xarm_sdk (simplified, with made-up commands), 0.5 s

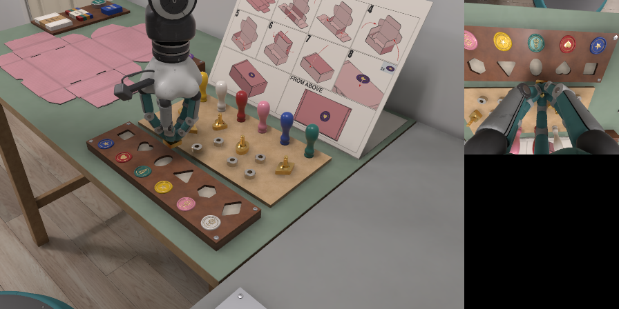R 518 -124 62, -5 3 -100, 62 78 -1, 3, tips 0 -8 147, 8 -2 148, 6 8 147, -6 9 147, -8 -1 147. Camera 248 -753 527, 43 67 -61, 85 -53 1
arm.set_servo_cartesian([518.0, -124.2, 62.2, -179.7, -3.6, 141.6])
arm.set_gripper_position(14)
arm.move_thumb(0.0, -7.5, 147.1)
arm.move_index(8.4, -2.2, 147.8)
arm.move_middle(5.9, 8.1, 147.5)
arm.move_ring(-5.7, 8.6, 147.2)
arm.move_little(-8.4, -1.4, 147.2)

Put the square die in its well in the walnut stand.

arm.set_servo_cartesian([466.6, -34.9, 62.6, -179.9, -6.5, 145.7])
arm.set_gripper_position(0)
arm.move_thumb(0.0, 3.5, 141.1)
arm.move_index(-8.9, 3.1, 136.1)
arm.move_middle(-4.3, -6.9, 136.1)
arm.move_ring(4.3, -5.5, 136.3)
arm.move_little(8.9, 3.4, 136.0)
